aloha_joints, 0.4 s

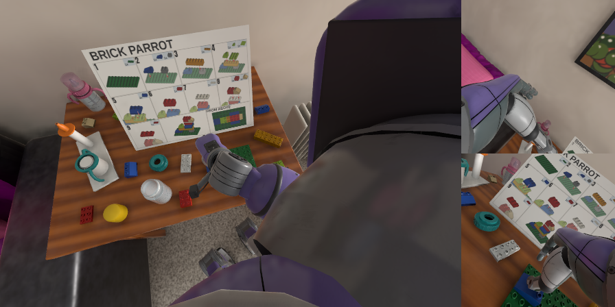R joints -2 13 -28 134 -31 -73 44, 327 -121 39, 14 -3 -99, 96 -24 14, 21, tips 17 23 124, 15 75 125, 7 44 74, -10 40 66. L joints 23 54 48 124 90 -75 65, 418 337 464, 40 -83 -39, -90 -43 -4, 96, tips 15 12 123, 21 -106 124, 4 -106 125, -13 -107 122. Torso joints 465. Base. Head -40 66. Camera 115 -37 550, 31 -26 -91, -64 -77 0
[0.395, 0.941, 0.835, 2.164, 1.570, -1.302, 1.137, 1.00, 0.015, 0.012, 0.123, 0.021, -0.106, 0.124, 0.004, -0.106, 0.125, -0.013, -0.107, 0.122, -0.039, 0.220, -0.483, 2.336, -0.546, -1.281, 0.763, 0.22, 0.017, 0.023, 0.124, 0.015, 0.075, 0.125, 0.007, 0.044, 0.074, -0.010, 0.040, 0.066, 0.465, 0.000, 0.000, 0.000, -0.696, 1.152]

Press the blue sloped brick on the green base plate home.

[0.397, 0.943, 0.833, 2.164, 1.570, -1.300, 1.138, 1.00, 0.015, 0.012, 0.123, 0.021, -0.106, 0.124, 0.004, -0.106, 0.125, -0.013, -0.107, 0.122, -0.014, 0.238, -0.499, 2.408, -0.536, -1.363, 0.739, 0.30, 0.014, 0.016, 0.124, 0.016, 0.075, 0.125, 0.006, 0.043, 0.073, -0.010, 0.040, 0.065, 0.465, 0.000, 0.000, 0.000, -0.695, 1.151]
